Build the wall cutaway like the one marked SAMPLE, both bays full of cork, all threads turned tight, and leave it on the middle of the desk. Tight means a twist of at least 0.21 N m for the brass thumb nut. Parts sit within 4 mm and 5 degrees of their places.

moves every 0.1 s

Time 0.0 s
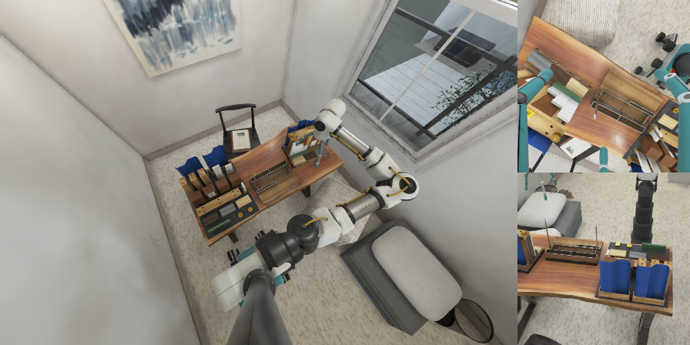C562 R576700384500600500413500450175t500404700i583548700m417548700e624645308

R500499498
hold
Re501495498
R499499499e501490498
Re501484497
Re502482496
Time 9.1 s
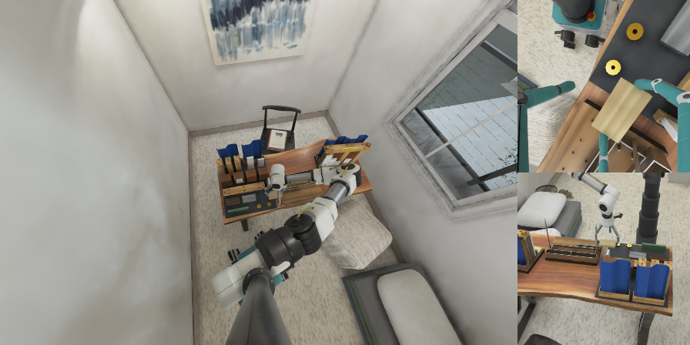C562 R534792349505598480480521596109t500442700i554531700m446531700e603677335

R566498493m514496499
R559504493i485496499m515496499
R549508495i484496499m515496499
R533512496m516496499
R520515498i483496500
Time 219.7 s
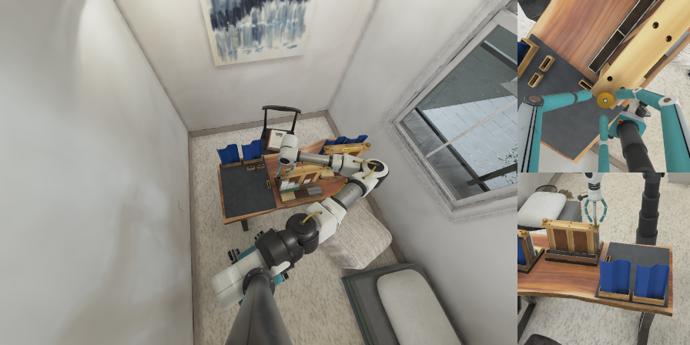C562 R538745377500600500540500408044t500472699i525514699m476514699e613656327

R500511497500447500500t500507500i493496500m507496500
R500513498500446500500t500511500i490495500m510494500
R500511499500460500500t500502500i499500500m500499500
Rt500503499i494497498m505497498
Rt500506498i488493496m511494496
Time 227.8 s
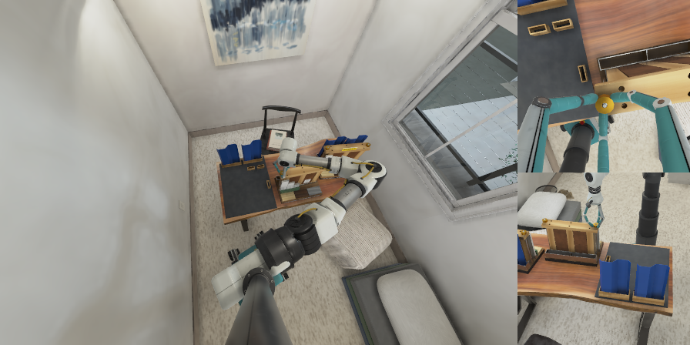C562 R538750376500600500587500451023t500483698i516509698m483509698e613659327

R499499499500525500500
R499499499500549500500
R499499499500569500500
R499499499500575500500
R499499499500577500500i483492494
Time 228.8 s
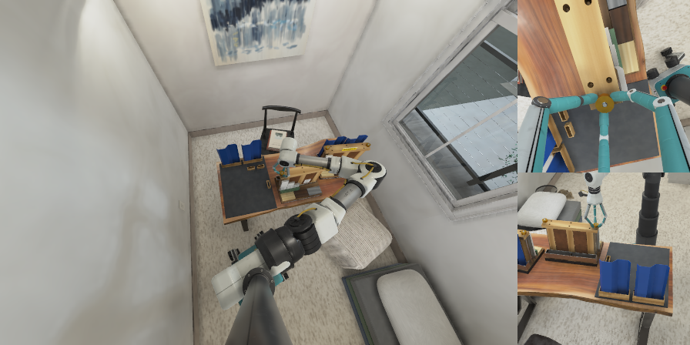C562 R538750377500600500436500423023t500483698i517508699m485509698e613659327

R498498498500577500500
R498499498500577500500
R498499498501577500500
R498499499501577500500
R498498499501577500500
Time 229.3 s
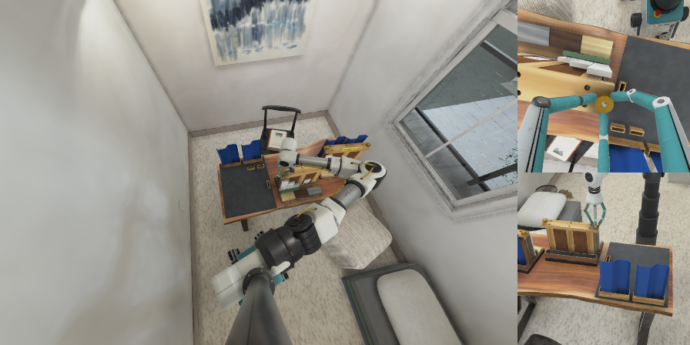C562 R538750376500600500403500523023t500482698i517508699m485508698e613659327

R497499499500577501500
R498499499500577501500
R498499500500577501500
R498499500500577500500
R498499500501577500500
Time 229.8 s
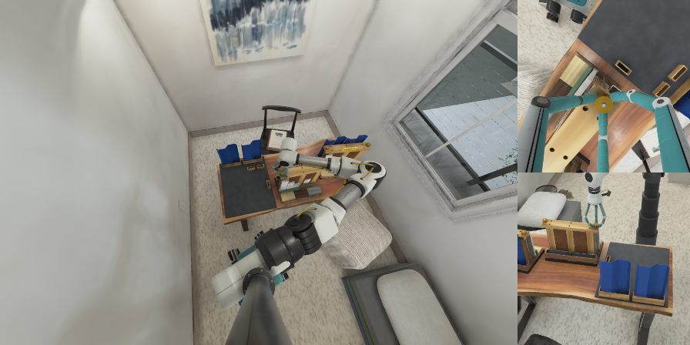C562 R538750376500600500477500597023t500482698i516508698m484508698e613659327

R498499500501577500500
R498499500501577500500
R498499500500577501500i484495495m517495495
R499499500500577501500
R499499500501578500500
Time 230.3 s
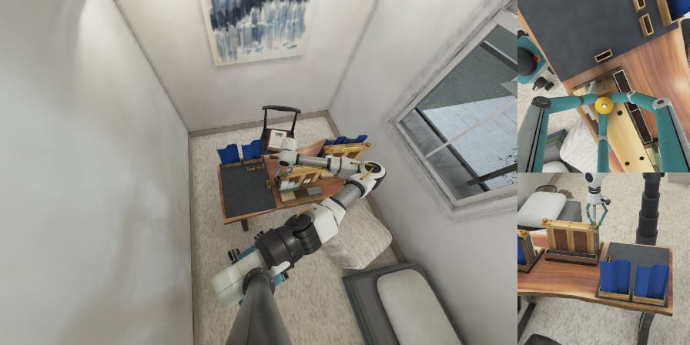C562 R538750376500600500576500565023t500483698i515509699m483508699e613660327

R499499500501574500500t500508498i488495496m514495496
R499499500500557500500t500502500i496498499m504498499
R500499500500536500500t500499500i500500499m499500500
R500499500500517500500t500498500i501500500m499500500
Rt500498500i501501500m499500500
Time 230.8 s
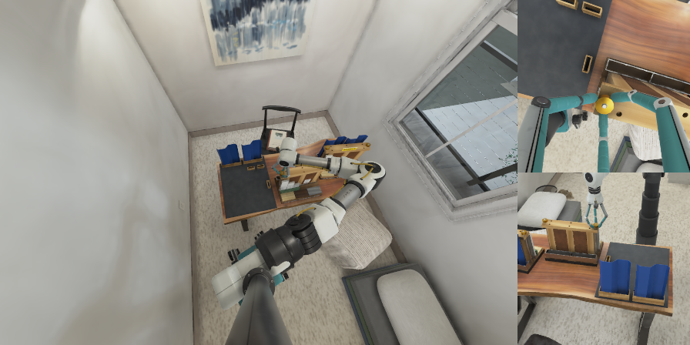C562 R538750377500600500600500495027t500481698i517510698m481510699e613660327

Rt500498500i502501500m498500500
Rt500494500i505503500m495502500
Rt500493501i506503501m495504500
Rt500494501
Ri503501500
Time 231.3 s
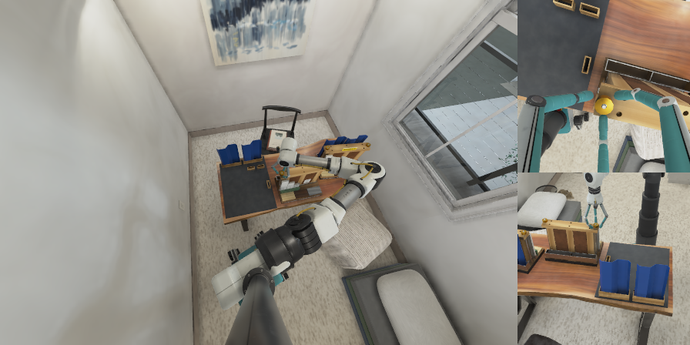C562 R538750377500600500600500494041t500473699i523513699m476513699e613660327

R499498498500496500500i502501500
R499498498500477500500t500499500
R499498498500455500500
R500499498500437500500
R500499498500430500500
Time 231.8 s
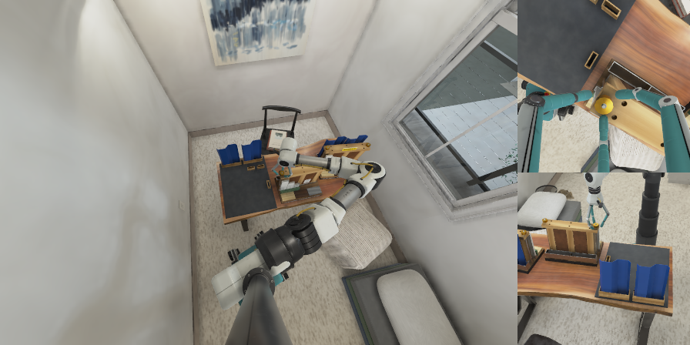C562 R538750376500600500594500534044t500472699i524514699m475514699e613660327

R500499499500428500500
R499499499501428500500
R499499499501428500500
R499499498500428500500
R499498498500428499500
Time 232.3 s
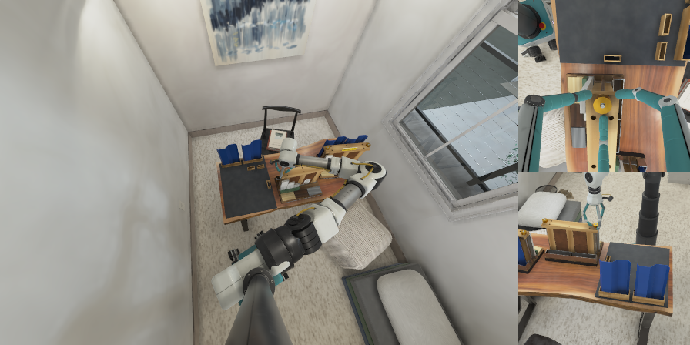C562 R538750377500600500519500598044t500472699i524514699m475514699e613660326

R499498499500428499500
R499498499500428500500
R500499499500428500500
R500499498500428500500
R500499498500428500500
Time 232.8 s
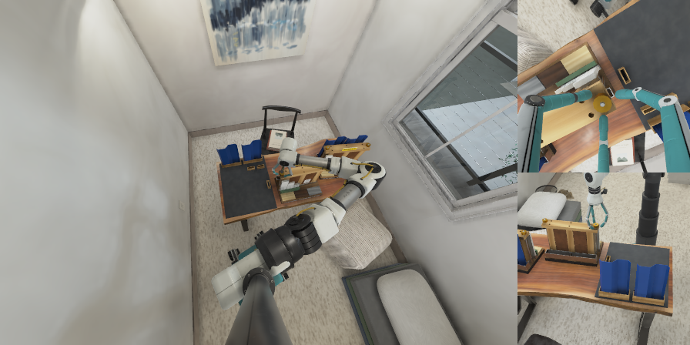C562 R538750377500600500425500567044t500472699i524514699m475514699e613660326

R499499498500427500500
R499499499500427499500
R499499499501428499500
R499498499501428500500
R500498498500428500500
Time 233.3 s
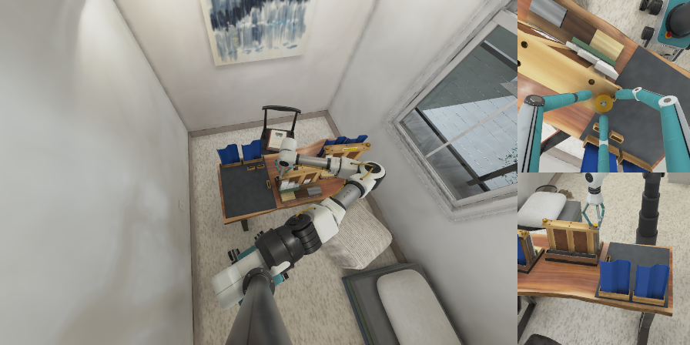C562 R538750377500600500405500469044t500472699i524514699m475514699e613660326

R500498498500428500500
R500499498500428499500
R499499499500428500500
R499499498500427500500
R499499498500428500500
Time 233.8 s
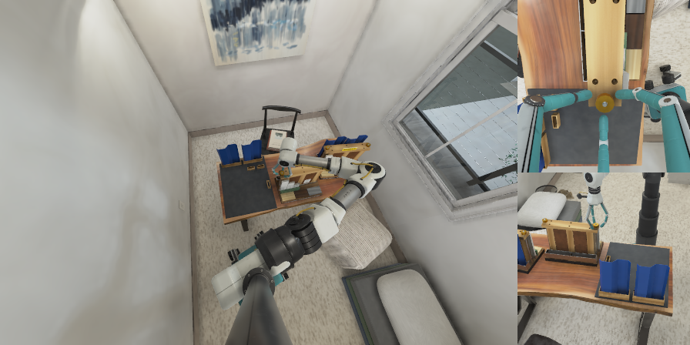C562 R538750377500600500478500402044t500472699i524514699m475514699e613660327

R499499498501428500500
R499498499501428500500t500503500i498499500m502499500
R500498499501427500500t500508500i493496500m507496500
R500498499500431499500t500511500i490494500m510494500
R500499498500451499500t500504499i495497499m505498499
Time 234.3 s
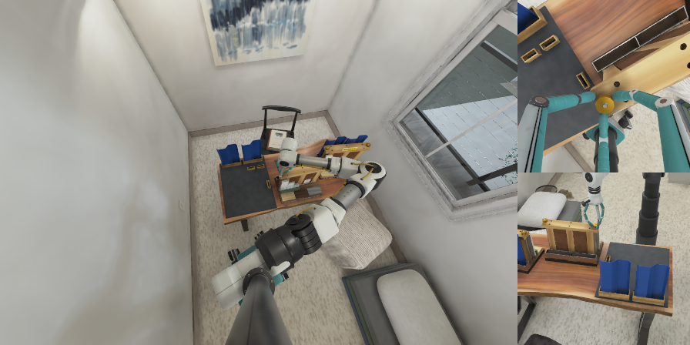C562 R538750377500600500573500432029t500480699i518510699m481510699e613660326

R499499498500473500500t500501500i499500500m500501500
Rt500502499i497498499m504500499
Rt500508498i490493497m511495497
Rt500512497i484490495m517491495
Rt500513496i482489493m519490493
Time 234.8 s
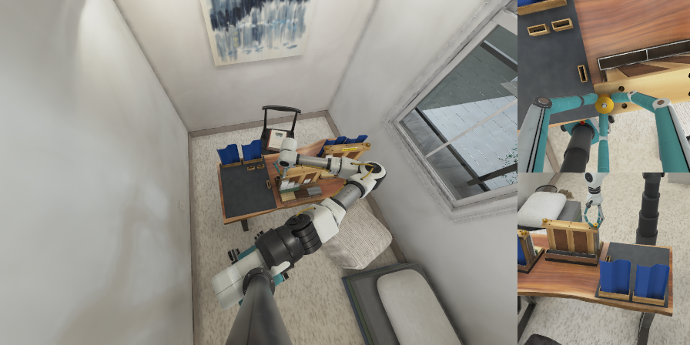C562 R538750376500600500587500451024t500483699i516510699m483509699e613660326

R499498499500514500500
R499499499500537500500
R499499499500559500500m518490494
R499499499500571500500m517489494
R499498499500576500500
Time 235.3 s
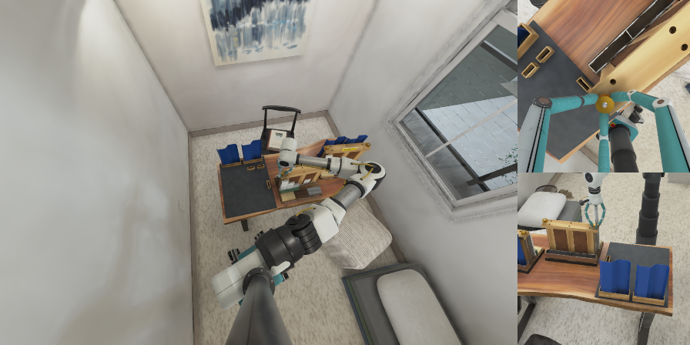C562 R538750377500600500540500408023t500484698i517509699m484510699e613660327

R499498499500577500500
R499499499500577500500t500507498i486495496m510493497
R499499499500577500500
R499499498500577500500i484495495
R499499498500577500500t500509497i482494494m511492495
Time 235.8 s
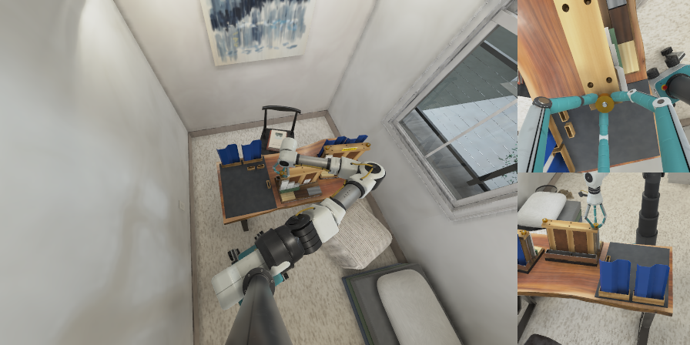C562 R538750377500600500436500423024t500483698i517509699m484509699e613661327

R499499498500577500500t500511497i481493494m513491495
R498499498500577500500t500513496i479492493m515491494
R498498498500577500500
R498499499500577500500e501495501
R498499499501577500500i480493493
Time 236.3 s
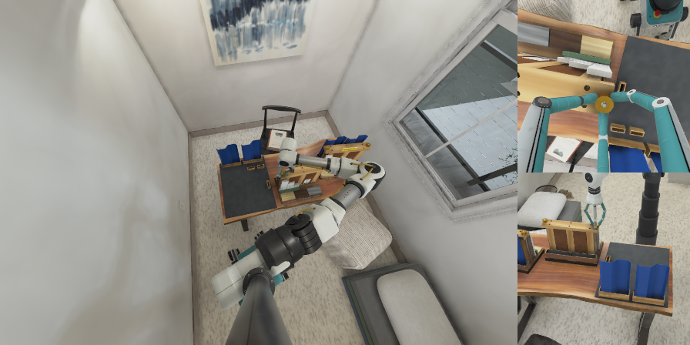C562 R538750376500600500403500523023t500483699i517509699m484508699e613661327

R498498499501577501500
R498498499501577501500
R498499499500577501500
R497499500500577500500
R497499500500578500500
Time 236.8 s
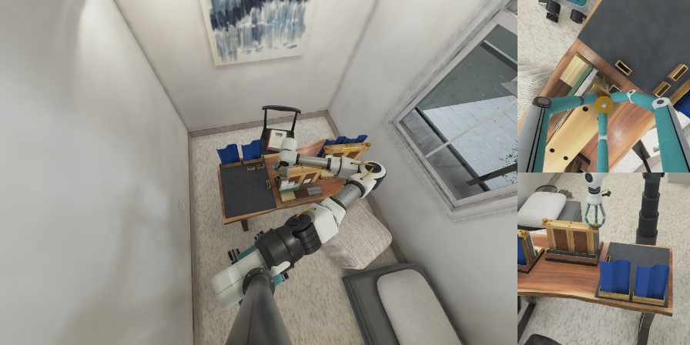C562 R538750376500600500477500597023t500483699i516509699m483507699e613660327

R498498500501578500500m517493494
R498498500501577501500
R498498500501577501500
R499499500501577501500
R499499500500577500500i483491494m519494494
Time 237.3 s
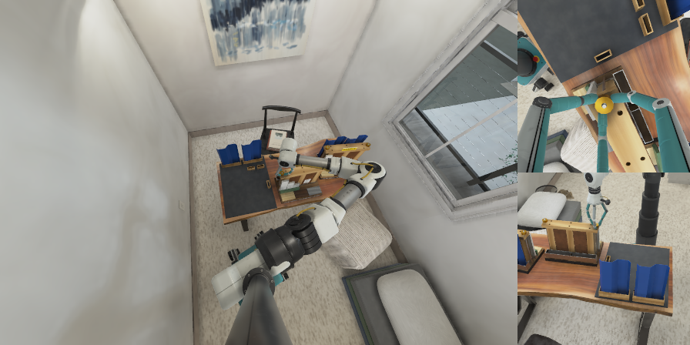C562 R538750376500600500577500564023t500483698i515510699m483508699e613660327

R499498500500577500500
R499498500500566500500t500506498i491496497m509496497
R499498500501546500500t500499500i499500500m499499500
R499499500501526500500i500501500m499499500
Rt500498500i501501500m499500500
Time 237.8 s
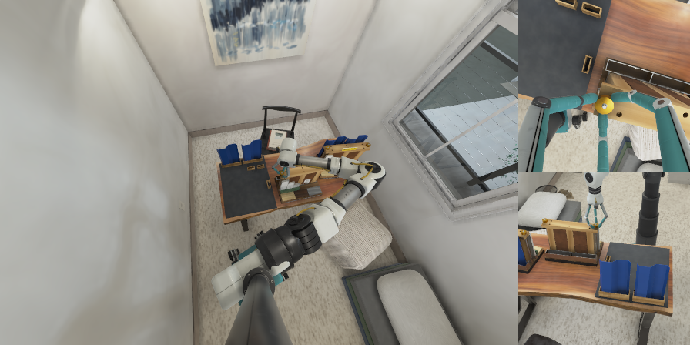C562 R538750377500600500600500495027t500482699i517511699m481509699e613660327

R500499499t500498500i501501500m499500500
Rt500497500i502501500m498500500
Rt500492501i506503500m494504500
Ri506503500
Rt500495501i505502500m498503500
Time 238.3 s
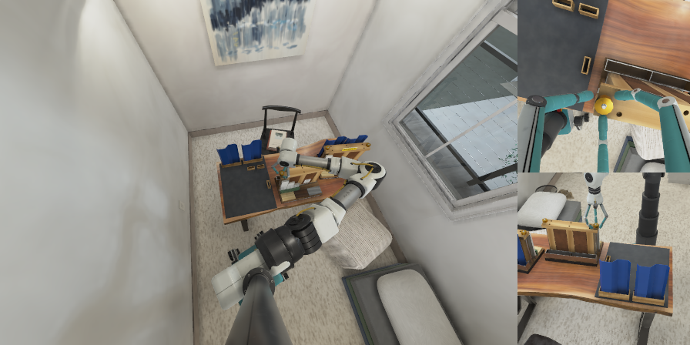C562 R538750377500600500600500493042t500474699i523514699m475513699e613660326

Rt500498500m500501500
R499499497500487500500
R499499496500464500500t500499500
R500499496500442500500
R500498497500429500500
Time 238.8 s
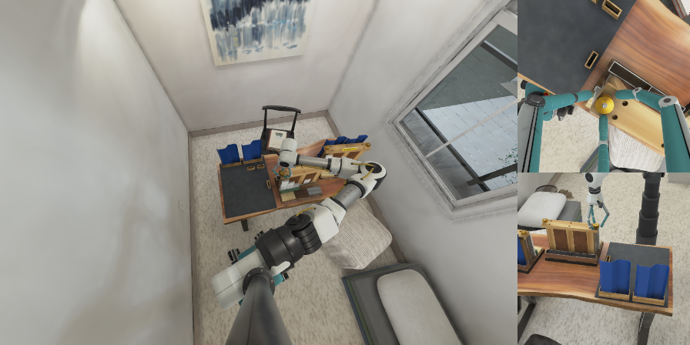C562 R538751376500600500594500535044t500472700i524514699m475514699e614660326

R500498498500425499500
R499498498500424499500
R499499498500424499500
R499499498500424500500
R499499499500424500500
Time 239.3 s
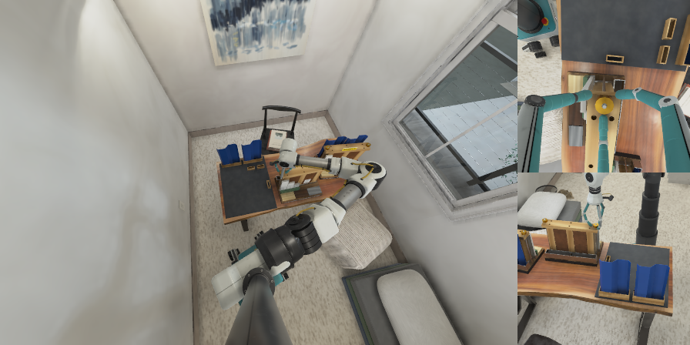C562 R538750376500600500513500599044t500472700i524514699m475514699e613660326

R500499499500424500500
R500499499500424500500
R499499498500424500500
R499498498500424499500
R499498498500424499500
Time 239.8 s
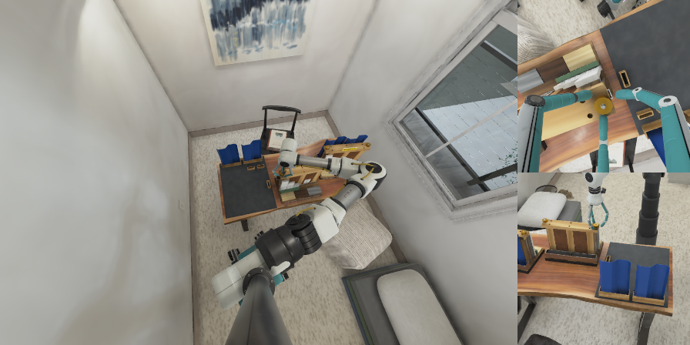C562 R538750376500600500418500557044t500472700i524514699m475514699e614660326

R499498499500424499500
R499499499500424500500
R500499499500424500500
R500499498500424500500
R500498498500424500500
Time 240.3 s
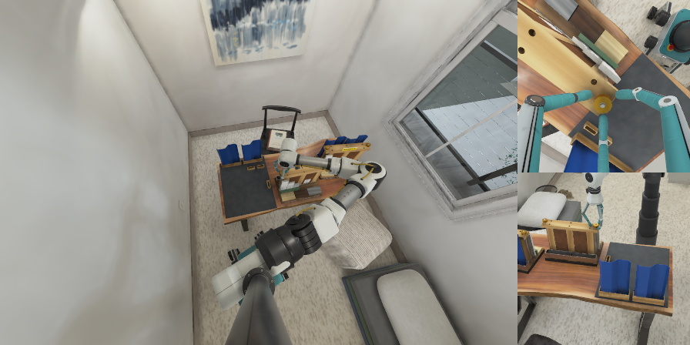C562 R538750376500600500412500453044t500472700i524514699m475514699e613660326

R499498498500424500500
R499499499500424500500
R499499499501424500500
R499499499501424500500
R499498498501424500500
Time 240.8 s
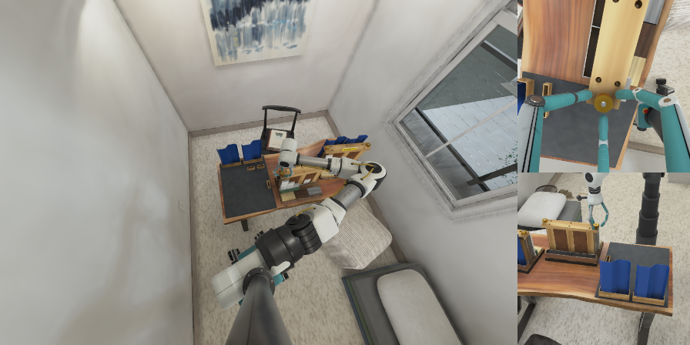C562 R538750376500600500501500400044t500472700i524514699m475514699e614660326

R500499498500424499500t500506500i495497500m505498500
R500499498500424499500t500511500i490494500m510495500
R500499499500437500500t500504499i495497499m505498499
R499498499500461500500t500512496i485491495m516491495
Rt500521492i474485489m526485489
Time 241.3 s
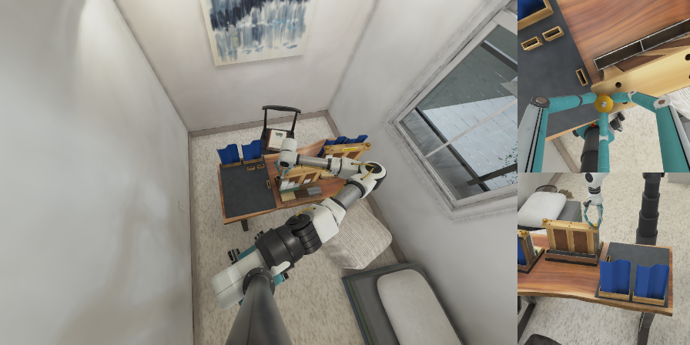C562 R538750376500600500577500437024t500482698i516510699m485509698e613660326

Rt500522492i472483488m527484488
Rt500517495i479485491m521488492
R499498498
R499498498500503500500t500516495
R499498498500523500500
R499498498500546500500
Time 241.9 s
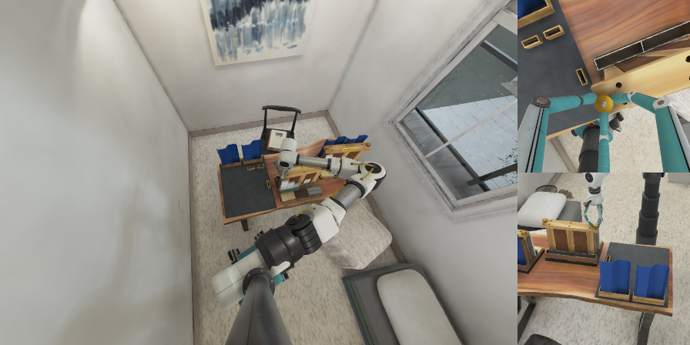C562 R538751376500600500575500433022t500482698i515510699m486509698e613660326

R499498498501565500500
R499499499501572500500
R499499499500574500500
R500498499500574500500m519487492
R500498498500574500500
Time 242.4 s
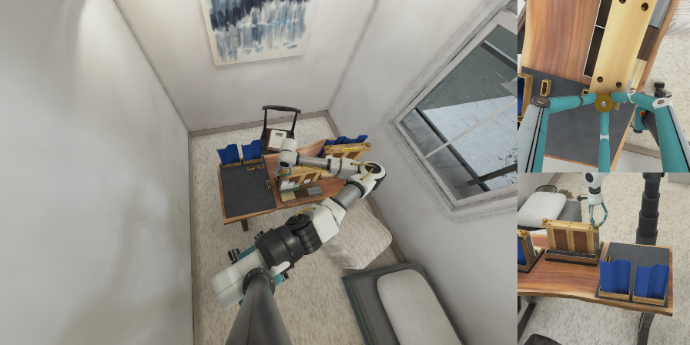C562 R538751376500600500486500401022t500482698i516509699m486509698e613660326

R500498498500574500500
R500498498500575500500
R500499497500575500500t500519494i477485490m521486491
R500499497500575500500t500521492i474483488m524484488e502495499
R500498497500574500500t500524491i471481486m528482486
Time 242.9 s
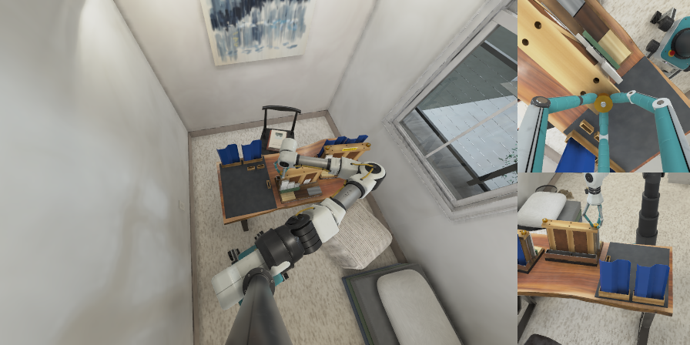C562 R538751376500600500406500465022t500482698i515509698m485508698e613660326

R500498497500574500500t500525490i471480485m530482485
R499499497500574500500t500525491
R499498497500575500500
R499498496500575501500
R499498496500575501500
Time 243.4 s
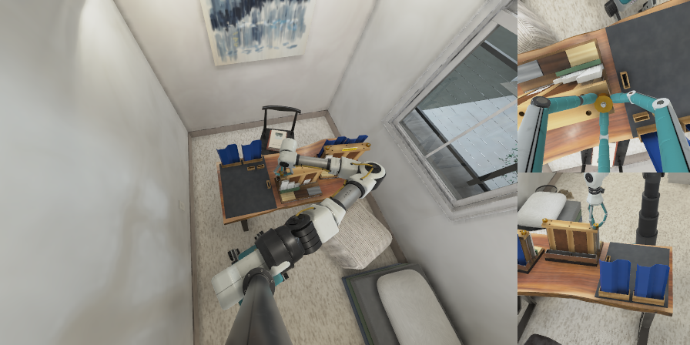C562 R538751376500600500424500565022t500482698i514510698m486509698e613660326

R499498496500570501500
R498498496500550500500m529480485
R498498497500528500500
Ri469480484m527478485
hold
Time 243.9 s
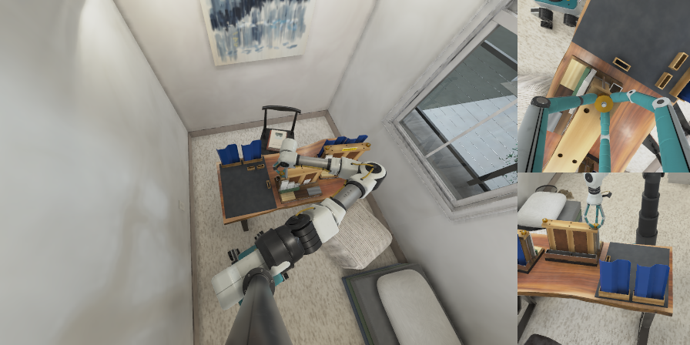C562 R538751376500600500480500598022t500482698i516509698m487510698e613660326

Ri468482484
hold
R497498496500509500500
R497498497500526500500t500524491m526477485
R497498497500532500500
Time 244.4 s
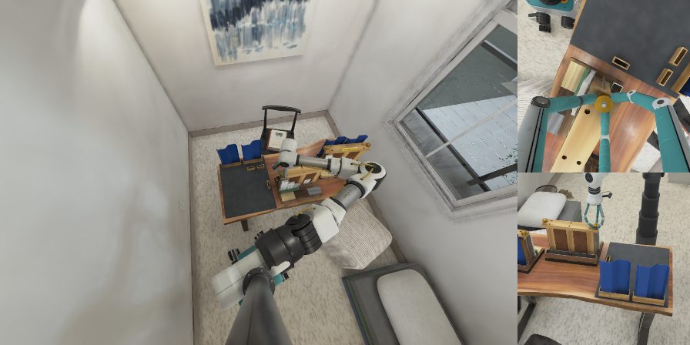C562 R538751376500600501491500600022t500482698i515509698m487510698e613660326

R497498497500525501500
hold
Rm525475485
R497498497i467483484
hold
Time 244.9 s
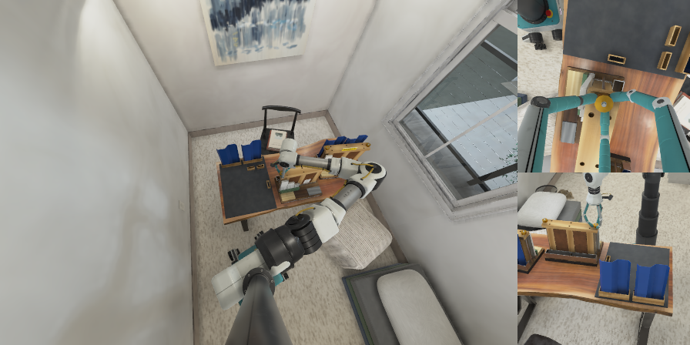C562 R538751376500600500512500599022t500482698i516508698m486509698e613660326

R497498497500503500500
R497498498500517500500i467483485m528483487
R497498498500531500500
R497498498500529500500
R496498498500518501500i465485485
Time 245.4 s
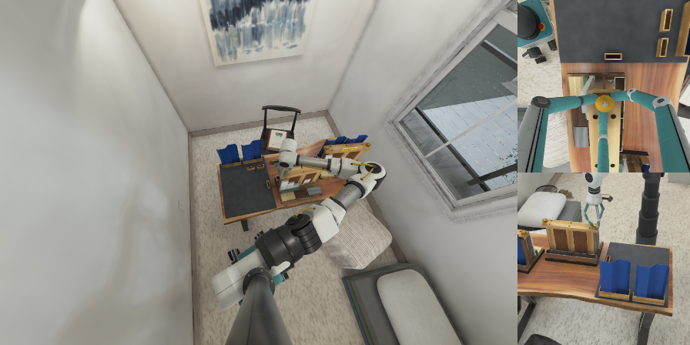C562 R538751376500600500536500593021t500483697i518508699m487507698e613660326

hold
hold
Rt501522492i463486484
hold
R496498499500506500500
R496498499500515500500
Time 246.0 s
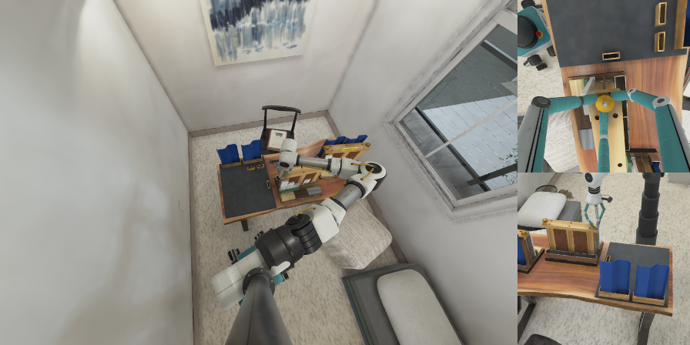C562 R538751376500600500542500591021t500484697i518508699m487508698e613660326

R496498499500518500500t501522492i462488483
R496498499500514500500
hold
hold
Rt501521492i460490483m524477486
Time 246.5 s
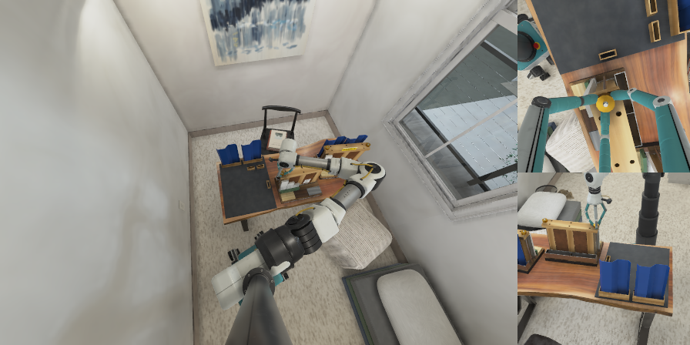C562 R538751375501600500556500583022t500484697i519508699m488510698e613660326

hold
R497498500t501516495i469492489m519483491
Rt500505498i489497497m507494497
Rt500499500i501500500m500501500
Rt500499500i501501500m499500500
Rt500499500i501501500m499500500
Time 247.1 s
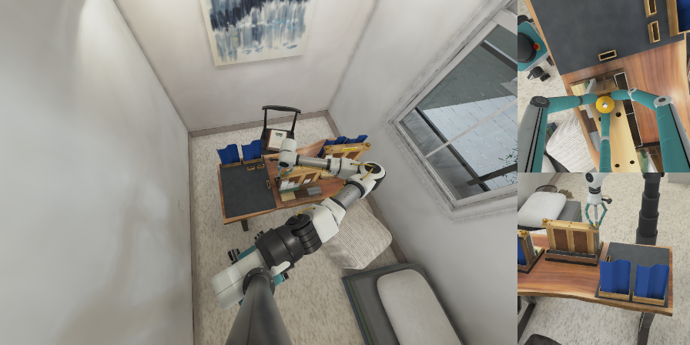C562 R538751376500600500557500582027t500482698i520508699m485512699e613661326

Rt500499500i502501500m499500500
Rt500494500i505503500m495502500
Rt500491501i504504500m492502500
Rt500493501i502504500m492502500
Rt500497501m496501500
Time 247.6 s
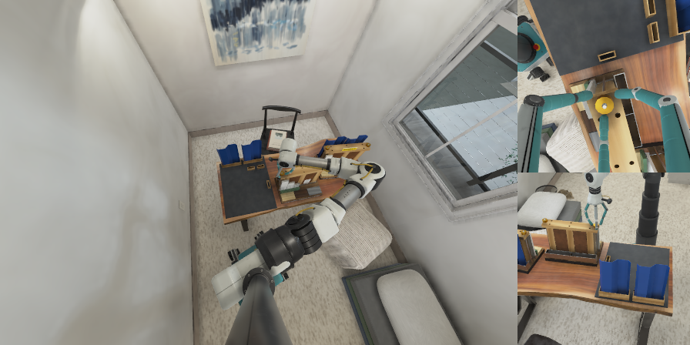C562 R538751376500600500557500582043t500473699i524513699m476514699e613661326

Rt500499501m499500501
hold
Ri500501500
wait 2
R500489498
R502479499500499500500
R510472501500492500500
R520473503500481500500
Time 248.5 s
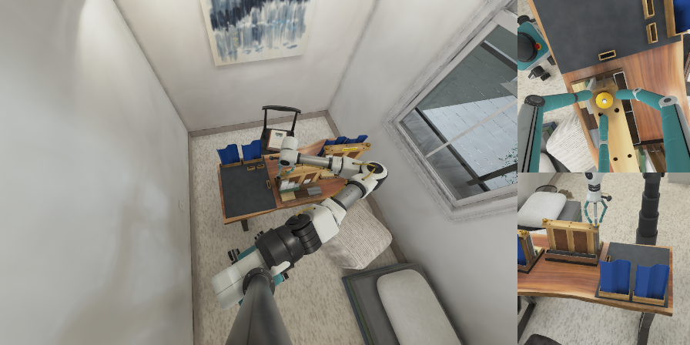C562 R539746376500600500555500584044t500472699i524514699m476514700e614658325

R536479506500464500500e515463480
R548484509500449500500e516459474
R556489511500438500500
R557492511500433500500
R556495511500430500500
